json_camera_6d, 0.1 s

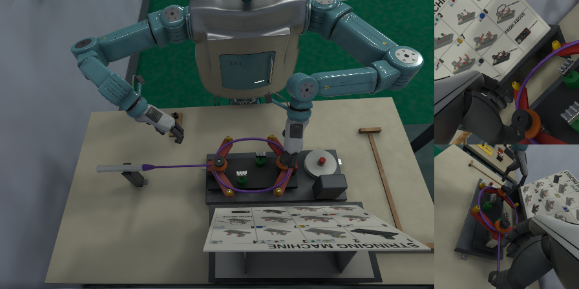R -152 -30 848, 9 47 88, 89 35 -28, 43, tips 15 18 124, 24 76 125, 7 76 125. L 219 30 824, 9 47 88, 8 -88 46, 44, tips 15 -17 124, 24 -76 126, 6 -76 125. Base. Camera 972, -9 -47 -88
{"right": {"position": [-0.152, -0.030, 0.848], "rotation": [0.440, -0.810, 0.388, 0.894, 0.353, -0.276], "gripper": 0.043, "thumb": [0.015, 0.018, 0.124], "index": [0.024, 0.076, 0.125], "middle": [0.007, 0.076, 0.125]}, "left": {"position": [0.219, 0.030, 0.824], "rotation": [-0.993, -0.028, 0.114, 0.078, -0.883, 0.463], "gripper": 0.044, "thumb": [0.015, -0.017, 0.124], "index": [0.024, -0.076, 0.126], "middle": [0.006, -0.076, 0.125]}, "base": [0.000, 0.000, 0.000]}

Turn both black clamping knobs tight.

{"right": {"position": [-0.134, -0.022, 0.847], "rotation": [0.288, -0.857, 0.428, 0.954, 0.216, -0.210], "gripper": 0.043, "thumb": [0.015, 0.017, 0.124], "index": [0.024, 0.076, 0.125], "middle": [0.007, 0.076, 0.125]}, "left": {"position": [0.219, 0.031, 0.824], "rotation": [-0.993, -0.031, 0.114, 0.080, -0.884, 0.461], "gripper": 0.044, "thumb": [0.015, -0.017, 0.124], "index": [0.024, -0.076, 0.125], "middle": [0.006, -0.076, 0.125]}, "base": [0.000, 0.000, 0.000]}
